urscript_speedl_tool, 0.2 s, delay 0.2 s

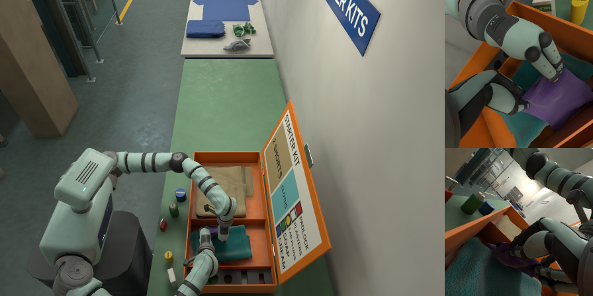R -71 1143 531, 0 87 49, -1 -49 87, 0, tips 12 32 105, 18 44 106, 4 42 106. L 3 1143 530, 0 92 39, 0 -39 92, 0, tips 13 -29 105, 21 -39 104, 7 -40 106. Base. Camera 1238, 0 74 67, 100 0 0

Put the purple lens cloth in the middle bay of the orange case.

speedl(in_tool([-0.001, -0.037, 0.002, 0.08, 0.00, 0.00]), a=5) # right
rq_move(255) # right
set_thumb([0.000, 0.000, 0.000]) # right
set_index([0.000, 0.000, 0.000]) # right
set_middle([0.000, 0.000, 0.000]) # right
speedl(in_tool([0.000, -0.038, 0.008, 0.04, 0.01, 0.00]), a=5) # left
rq_move(255) # left
set_thumb([0.000, 0.000, 0.000]) # left
set_index([0.000, 0.000, 0.000]) # left
set_middle([0.000, 0.000, 0.000]) # left
set_base([0.000, 0.000, 0.00])
